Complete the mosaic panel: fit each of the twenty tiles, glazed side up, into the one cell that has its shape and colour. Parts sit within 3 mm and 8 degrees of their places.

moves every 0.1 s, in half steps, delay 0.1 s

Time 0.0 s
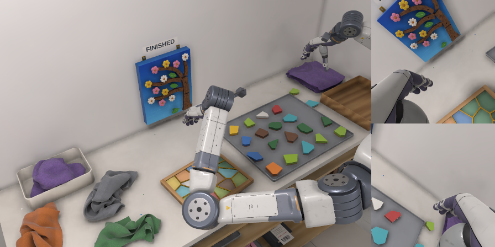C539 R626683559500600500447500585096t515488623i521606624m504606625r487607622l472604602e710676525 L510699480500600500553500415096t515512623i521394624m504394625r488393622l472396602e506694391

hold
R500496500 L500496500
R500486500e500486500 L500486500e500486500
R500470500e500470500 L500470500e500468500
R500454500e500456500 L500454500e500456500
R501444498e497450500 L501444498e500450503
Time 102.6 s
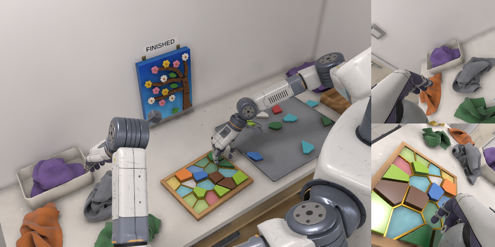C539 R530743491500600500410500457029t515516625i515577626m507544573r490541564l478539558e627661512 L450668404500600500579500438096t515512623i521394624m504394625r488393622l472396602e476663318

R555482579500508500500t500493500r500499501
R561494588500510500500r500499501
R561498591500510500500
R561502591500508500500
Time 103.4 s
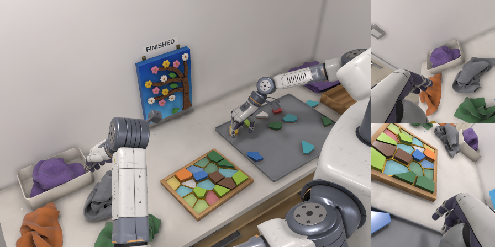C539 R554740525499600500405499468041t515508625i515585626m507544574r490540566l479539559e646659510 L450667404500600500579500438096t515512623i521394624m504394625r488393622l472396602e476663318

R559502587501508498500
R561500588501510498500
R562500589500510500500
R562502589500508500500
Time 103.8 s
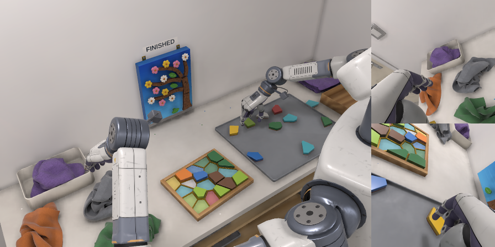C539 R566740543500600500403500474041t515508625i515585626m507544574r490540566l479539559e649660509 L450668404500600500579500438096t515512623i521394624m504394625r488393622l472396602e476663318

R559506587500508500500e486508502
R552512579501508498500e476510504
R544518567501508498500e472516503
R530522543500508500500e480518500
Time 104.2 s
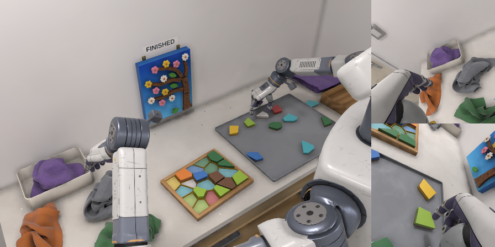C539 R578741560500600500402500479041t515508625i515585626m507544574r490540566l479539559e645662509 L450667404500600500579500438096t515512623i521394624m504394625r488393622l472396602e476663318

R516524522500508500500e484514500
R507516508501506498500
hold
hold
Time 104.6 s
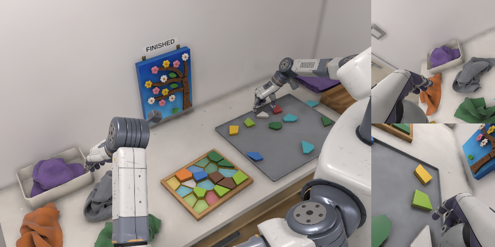C539 R581745565500600500401500484041t515508625i515585626m507544574r490540566l479539559e643664509 L450667404500600500579500438096t515512623i521394624m504394625r488393622l472396602e476663318

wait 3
R498500499
R497498500
hold
R498500499
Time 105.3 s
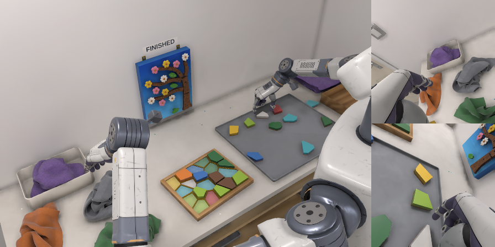C539 R581745565500600500401500484041t515508625i515585626m507544574r490540566l479539559e643664509 L450668404500600500579500438096t515512623i521394624m504394625r488393622l472396602e476663318

hold
hold
R500516500499498502500
R500532500499496502500
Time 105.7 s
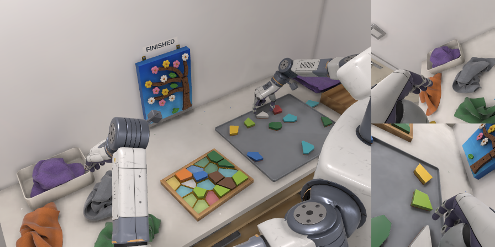C539 R581745565500600500401500484041t515508625i515585626m507544574r490540566l479539559e642664509 L450667404500600500579500438096t515512623i521394624m504394625r488393622l472396602e476663318

R500538500
R499526502
R500514500
hold
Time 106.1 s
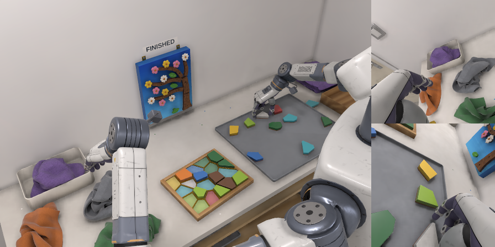C539 R580751565499600499402499482041t515508625i515585626m507544574r490540566l479539559e639668509 L450668404500600500579500438096t515512623i521394624m504394625r488393622l472396602e476663318

hold
Rt500505500i500496500
hold
Ri500496500
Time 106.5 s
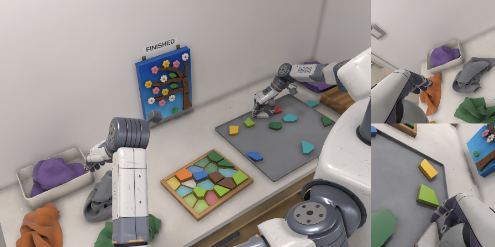C539 R580751564499600499402499482038t515511625i515583626m507544574r490540566l479539559e639668509 L450668404500600500579500438096t515512623i521394624m504394625r488393622l472396602e476663318

Rt500503500i500495500
Rt500503500i500495500
Ri500495500
Ri500497500
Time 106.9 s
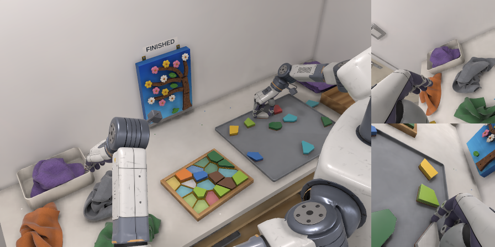C539 R580751565499600499402499482033t515513625i515578626m507544574r490540566l479539559e639668509 L450668404500600500579500438096t515512623i521394624m504394625r488393622l472396602e476663318

Rt501507499i501494499m500500498r500500498l500500498
Rt501512498i501489498m500500497r500500497
Rm500500497l501500497
R500498500t501513498i501488498m500500497r500500497
R500488500m500500497r500500497l501500498
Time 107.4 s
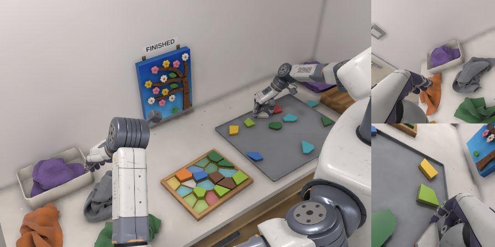C539 R581751565499600499402499482031t515515624i515578625m507544571r490540563l479539557e639668509 L450668404500600500579500438096t515512623i521394624m504394625r488393622l472396602e476663318

R498474499m500500497r500500497l500500498
R488456486t500512499m500500497r500500497l500500498
R473444469
R452452445m500500497r500501497l500501498
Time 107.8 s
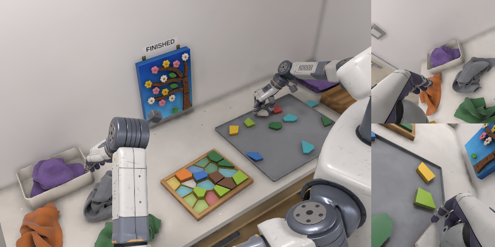C539 R579745563500600499402500482031t515515624i515577625m507544567r490540560l479540554e644663509 L450668404500600500579500438096t515512623i521394624m504394625r488393622l472396602e476663318

R437470425
R427486415m500500497l500501498e512478501
R425494414
R424498412m500501498r499501499l500501499
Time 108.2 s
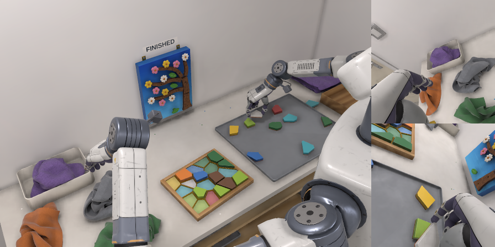C539 R566740548500600500402500482031t515515624i516577625m507544564r491541558l479541552e647659509 L450668404500600500579500438096t515512623i521394624m504394625r488393622l472396602e476663318

R424500412
R425500414
R424500412r500501499l500501499e465494508
R425500414e457494510
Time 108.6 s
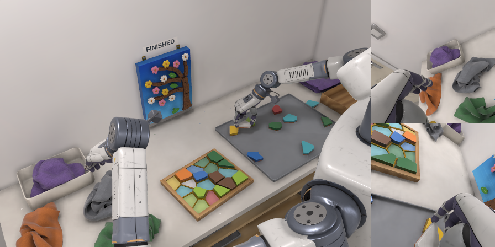C539 R551740530500600500402500482032t515515624i516577625m507545563r490541557l478542552e643658511 L450667404500600500579500438096t515512623i521394624m504394625r488393622l472396602e476663318

R425500414e453494509
R424500412e443496508
R425500414
R424500412
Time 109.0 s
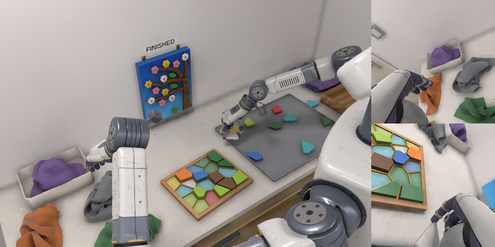C539 R536740513499600500402499482032t515515624i516577625m507545563r490542556l478542551e632657512 L450668404500600500579500438096t515512623i521394624m504394625r488393622l472396602e476663318

R425500414500500500500
R425498414
R425500414e421502494
R425500414
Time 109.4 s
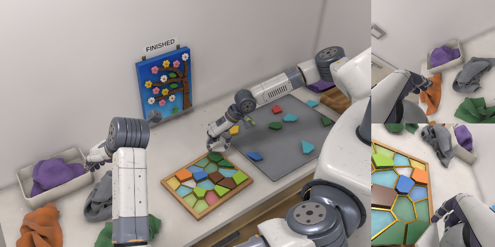C539 R521740495500600500402500482032t515515624i516577625m507545563r490542556l478542551e616658512 L450668404500600500579500438096t515512623i521394624m504394625r488393622l472396602e476663318

R424500415500502500500
R425502414500510500500
R425502414500518500500
R434508423500528500500
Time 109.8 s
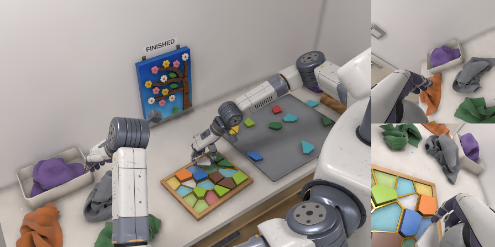C539 R505740478500600500401500486032t515515624i516577625m507545563r490542556l478542551e600663507 L450668404500600500579500438096t515512623i521394624m504394625r488393622l472396602e476663318

R443512433500536500500
R462518455500534503500
R477518474500528503500
R493512492500516500500e486512489
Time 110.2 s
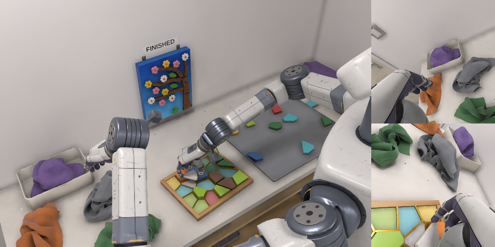C539 R495743466499600500400499508031t515515624i516577625m507545563r490542556l478542551e590672501 L450668404500600500579500438096t515512623i521394624m504394625r488393622l472396602e476663318

R498504496500506500500
hold
hold
hold
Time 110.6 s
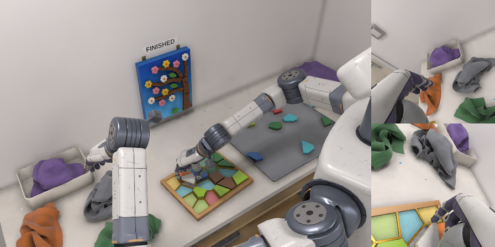C539 R495744465499600500401499512031t515515624i516577625m507545563r490542556l478542551e589672501 L450668404500600500579500438096t515512623i521394624m504394625r488393622l472396602e476663318

R500512500
R498524499500498497500
R498526499
R498516499t501509499i500491499r500501500
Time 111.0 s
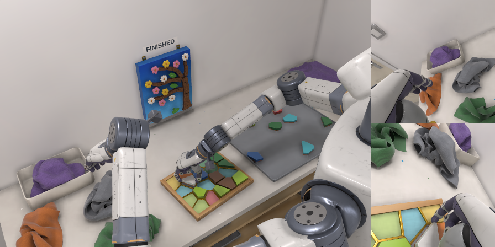C539 R494747465500600500401500512031t515515624i516577625m507545563r490542556l478542551e589673500 L450668404500600500579500438096t515512623i521394624m504394625r488393622l472396602e476663318

R500508500t500503500i500497500
Rt500499500i500501500r500499500
R500500500t500497500i501503500r500499500
Rt500495500i500505500
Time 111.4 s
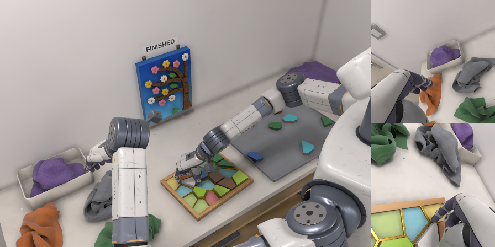C539 R494748465500600500401500512034t515513624i515579625m507545563r490542556l478542551e589674499 L450667404500600500579500438096t515512623i521394624m504394625r488393622l472396602e476663318

hold
Rm500499503r500499502l500498502
Rm500499507r500499506l500499503
R500498500t500501500m500498507l500499503
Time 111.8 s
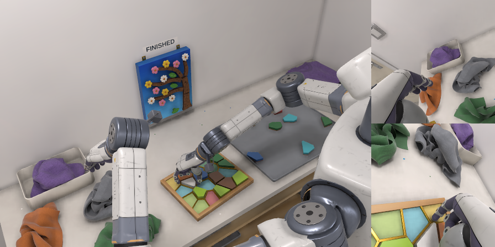C539 R494748465500600500401500511040t515509625i515583625m507544566r490541558l478541552e589674499 L450668404500600500579500438096t515512623i521394624m504394625r488393622l472396602e476663318

R500488500t500501500m500500506l501499505
R505474504i500501500m500500505r500500502
R522462517500506500500r500500502l500500503
R543458533500512500500i500499500m500500503r500500504l500499503
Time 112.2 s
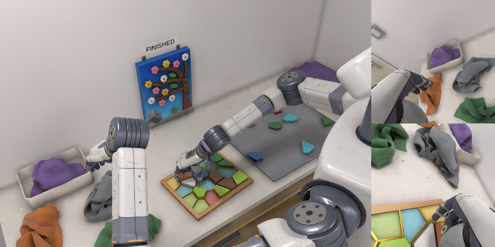C539 R496744466500600500401500513039t515510625i515584625m507543573r490541563l478540557e591672501 L450668404500600500579500438096t515512623i521394624m504394625r488393622l472396602e476663318

R567470555500516500500t500505500i500494500m500501500r500500502l500499502e568476536
R582486567500516500500t500499500i500499500m500500501r500500502l501499502e586478537
R592496574500518500500t500501500e597484532
R593500573500518500500t500499500e601486526
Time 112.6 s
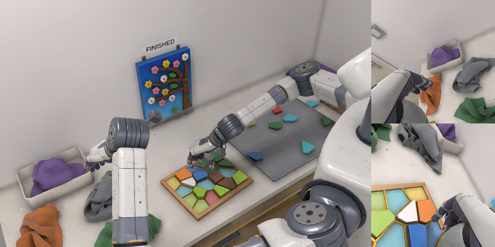C539 R511740478500600500403500524037t515511625i515582625m507543574r490541566l479539560e607668508 L450668404500600500579500438096t515512623i521394624m504394625r488393622l472396602e476663318

R595500574500516500500e602484519
R593500573498516499500e601480513
R593502573498516499500e599482506
R593500573501516498500e596478501
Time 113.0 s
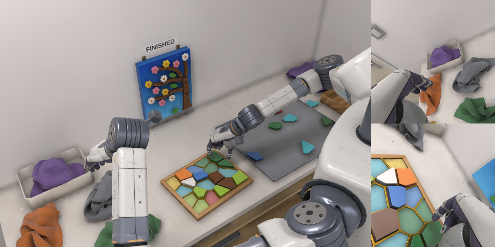C539 R530740493500600499407500536037t515511625i515583625m507543575r490541566l479539560e628664511 L450668404500600500579500438096t515512623i521394624m504394625r488393622l472396602e476663318

R591500571501516498500e596474497
R592500574500518500500e593472491
R593502573500518500500
R593500576500516500500
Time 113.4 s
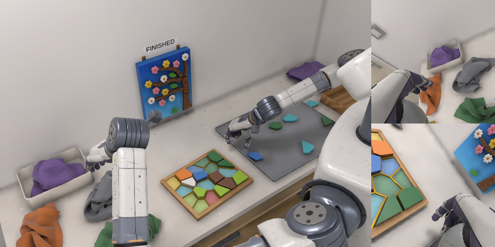C539 R549740508500600500412500547037t515511625i515583625m507543575r490541566l479539560e647659510 L450668404500600500579500438096t515512623i521394624m504394625r488393622l472396602e476663318

R593500573500516500500
R593500576500518500500
R592500574500518500500
R592500574500516500500
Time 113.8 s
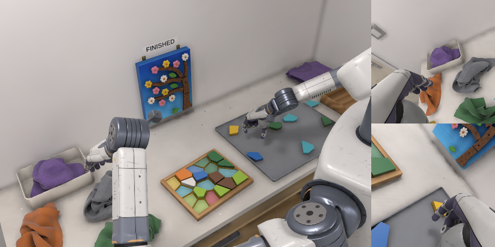C539 R568739523500600500418500557037t515511625i515583625m507543575r490541566l479539560e662654505 L450667404500600500579500438096t515512623i521394624m504394625r488393622l472396602e476663318

R593500573500516497500
R593500573501516498500
R590500573500516500500
R593500573500516500500
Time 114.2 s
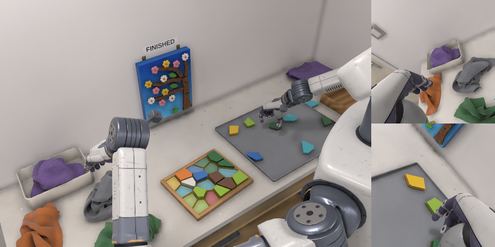C539 R586740538500600500424500565037t515511625i515583625m507543575r490541566l479539560e672649499 L450668404500600500579500438096t515512623i521394624m504394625r488393622l472396602e476663318

R593502573500518500500
R593504573500518500500
R582510567500516500500
R568518556500516500500
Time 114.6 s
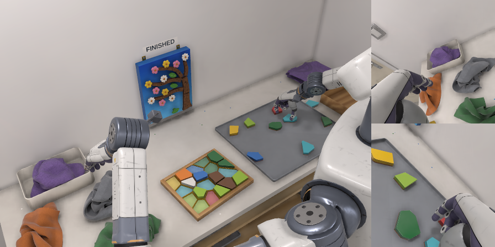C539 R605740552500600500433500574037t515511625i515583625m507543575r490541566l479539560e677646496 L450667404500600500579500438096t515512623i521394624m504394625r488393622l472396602e476663318

R546524539501518498500
R525524520501516498500
R509514507500510500500
hold
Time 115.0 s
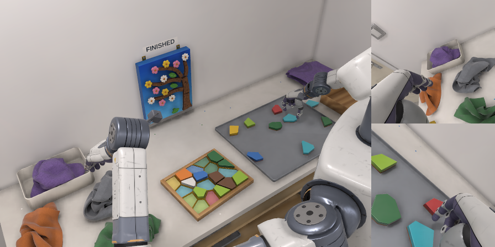C539 R611745558500600500441500580037t515511625i515583625m507543575r490541566l479539560e677647496 L450668404500600500579500438096t515512623i521394624m504394625r488393622l472396602e476663318

hold
R498518499501500498500
R497534500501502498500
R499536502
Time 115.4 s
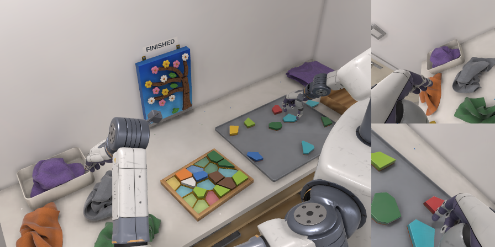C539 R611748558500600500441500581037t515511625i515583625m507543575r490541566l479539560e675648497 L450667404500600500579500438096t515512623i521394624m504394625r488393622l472396602e476663318

R502526501
R501514498
hold
hold
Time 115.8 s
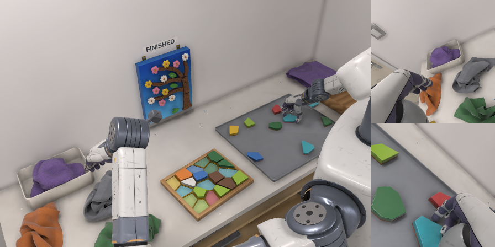C539 R611751558500600500442500581037t515511625i515583625m507543575r490541566l479539560e674650498 L450667404500600500579500438096t515512623i521394624m504394625r488393622l472396602e476663318

Rt500505500i500495500
hold
Rt500505500i500495500
Rt500504500i500495500
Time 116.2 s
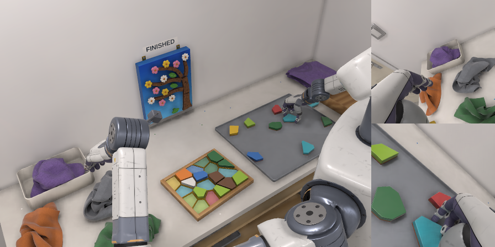C539 R611751558500600500442500581030t515515625i515578625m507543575r490541566l479539560e674650498 L450668404500600500579500438096t515512623i521394624m504394625r488393622l472396602e476663318

Rt500504500i500495500
Rt500500499i500499500
Rt500505499i500496499m500500499r500500499l500500499
Rt501509499i501491499m500500497r500500497l500500497
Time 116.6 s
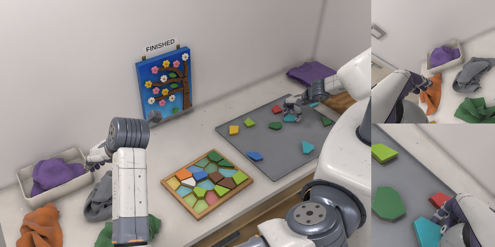C539 R611751558500600500442500581029t515516624i515577625m507543574r490541566l479539560e674649498 L450668404500600500579500438096t515512623i521394624m504394625r488393622l472396602e476663318

R500498500t501512499i501489499l501500497
R499488502m500500497r500500497
R497472498t501513498i501488498m500500497r500500497l501501497
R484454485502502501500i501487498m500500497
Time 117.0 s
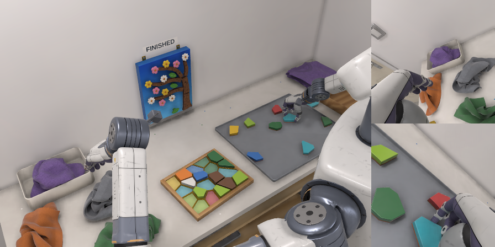C539 R611749558500600500442500581027t515517624i515576626m507543570r490540562l479539556e675649498 L450668404500600500579500438096t515512623i521394624m504394625r488393622l472396602e476663318

R467444467503504502500m500500497r500500497l500500498
R443452446503506502500m500500497r500500497l500500498
R426470429502506501500
R413486419502506501500m500500497r500501497l500501498
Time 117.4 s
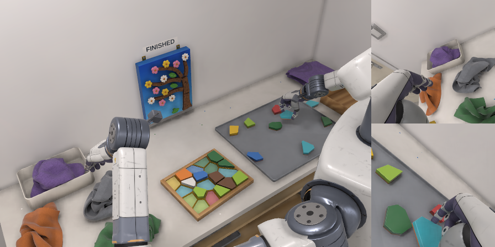C539 R601740548499600502445498583027t515518624i515576626m507543567r491540559l479540553e677646496 L450667404500600500579500438096t515512623i521394624m504394625r488393622l472396602e476663318

R412496418503506502500
R413502417503506502500
R414500418502506501500t500512498m500501498r499501499l500501499e449524533
R413500417502506501500e433524537
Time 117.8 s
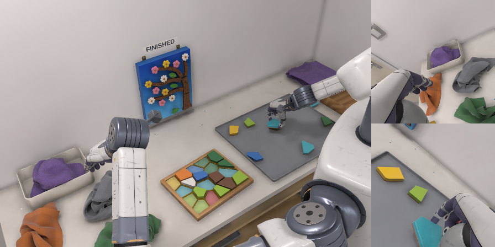C539 R584740531498600504448496586027t515518624i515576626m507544564r490541557l479541552e670651501 L450667404500600500579500438096t515512623i521394624m504394625r488393622l472396602e476663318

R412498418502506501500
R414502415502506501500
R413502414502506501500
R413502417504506501500
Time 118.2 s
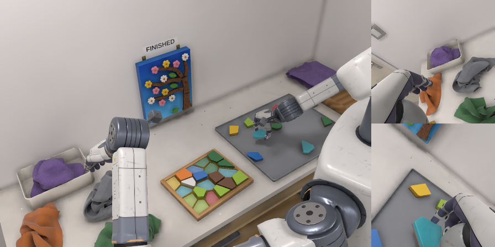C539 R566740515497600506452494588027t515517624i515576626m507544563r490542556l478541551e653658508 L450668404500600500579500438096t515512623i521394624m504394625r488393622l472396602e476663318

R414500418
R413500417502504501500e386542512
R413500417502506501500e379540505
R411500415503506502500e372542494
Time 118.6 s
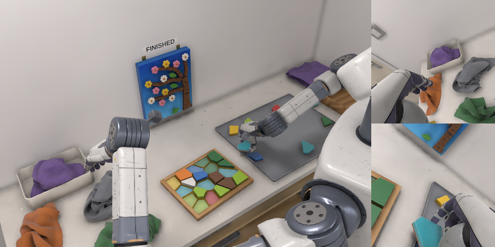C539 R548740498496600508456491589027t515517624i515576626m507544563r490542556l478541551e630667510 L450667404500600500579500438096t515512623i521394624m504394625r488393622l472396602e476663318

R413500417504506501500e374544483
R414500418503506500500e377540472
R413500417502506501500e376536461
R413500417503506502500
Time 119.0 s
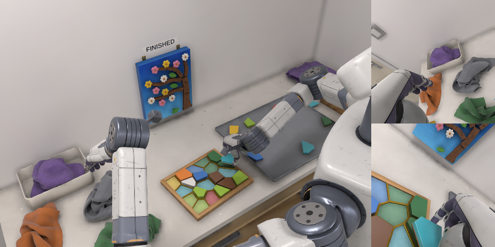C539 R531740481496599510460489591027t515517624i515576626m507544563r490542556l478541551e605675505 L450667404500600500579500438096t515512623i521394624m504394625r488393622l472396602e476663318

R414502418503506502500
R422504424504506501500e402530441
R435510437503506500500e418522443
R455512454503506502500e442516454
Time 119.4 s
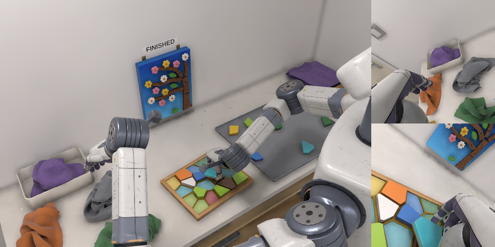C539 R515741466496599513464487592027t515517624i515576626m507544563r490542556l478541551e585681494 L450668404500600500579500438096t515512623i521394624m504394625r488393622l472396602e476663318

R474516475503506502500
R489510489
hold
hold
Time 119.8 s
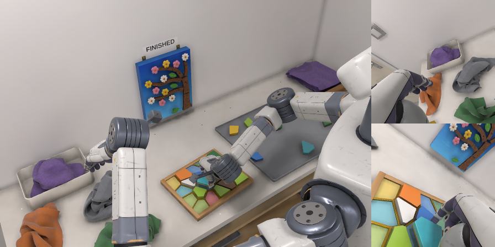C539 R511743462495599514466485593027t515517624i515575626m507544563r490542556l478541551e580683489 L450668404500600500579500438096t515512623i521394624m504394625r488393622l472396602e476663318

R502500501
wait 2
R500512503500502500500
R499522504499506502500
R499524502
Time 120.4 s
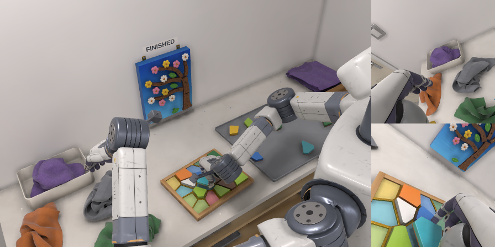C539 R511744463495599514467485593027t515517624i515575626m507544563r490542556l478541551e581684489 L450668404500600500579500438096t515512623i521394624m504394625r488393622l472396602e476663318

R500516497
hold
R501504498t500509499i501490499m500501500r500501500
Rt500503500i500497500m500501500
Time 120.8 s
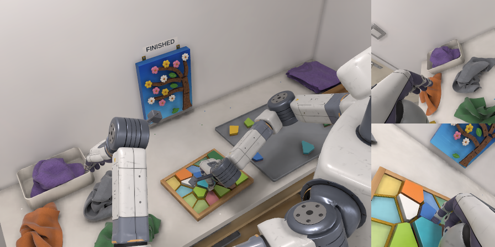C539 R511747463495599514469485594027t515517624i515576626m507544563r490542556l478541551e581686488 L450668404500600500579500438096t515512623i521394624m504394625r488393622l472396602e476663318

Rt500499500i500501500m500499500r500499500
Rt500497500i500503500m500499500r500499500
Rt500495500i500505500
Ri500505500m500499505r500500503l500500503
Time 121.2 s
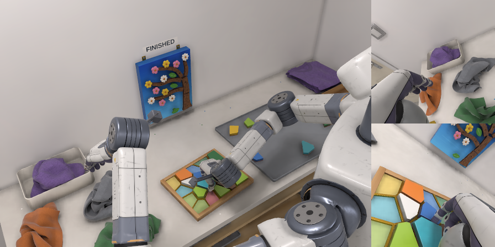C539 R511747463495599514469485594031t515515624i515578626m507544563r490541556l478541551e581686488 L450668404500600500579500438096t515512623i521394624m504394625r488393622l472396602e476663318

Rt500498500i500503500m500499507r500499504l500499503
Rm500499507r500499507l500498506
R500498500m500501506
R500488500r500500504l500500503
